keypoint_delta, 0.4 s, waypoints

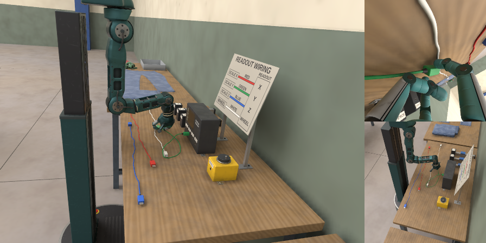R -73 607 1397, -27 75 60, -58 -63 52, 40, tips 0 29 106, 24 14 152, -24 14 152. Base. Camera 620, 3 37 93, 100 -9 0

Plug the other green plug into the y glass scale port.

R505491500488497499496501496t500500500i500500500m501500500 B500500500
